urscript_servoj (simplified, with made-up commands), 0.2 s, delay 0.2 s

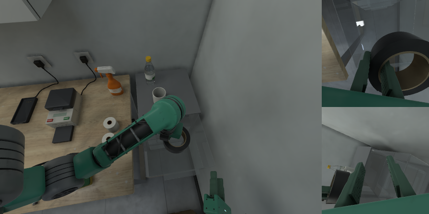R joints -8 -66 62 92 69 -38 171, 434 -61 341, 75 58 -31, 26 -69 -67, 45. L joints -9 -48 82 81 65 -153 114, 357 181 356, 0 0 -100, 65 -76 0, 20. Torso joints 379. Base. Head 55 60. Camera 240 54 921, 29 41 -87, 82 -57 0
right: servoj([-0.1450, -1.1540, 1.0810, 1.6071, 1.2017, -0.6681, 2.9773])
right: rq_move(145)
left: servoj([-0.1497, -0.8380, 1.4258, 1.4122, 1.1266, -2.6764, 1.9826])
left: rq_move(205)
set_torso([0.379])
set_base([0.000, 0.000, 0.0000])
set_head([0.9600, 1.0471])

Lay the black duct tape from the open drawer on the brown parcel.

right: servoj([-0.1468, -1.1566, 1.0805, 1.6085, 1.1999, -0.6649, 2.9776])
left: servoj([-0.1473, -0.8418, 1.4241, 1.4197, 1.1277, -2.6739, 1.9792])
left: rq_move(252)
set_base([-0.075, 0.031, 0.1771])
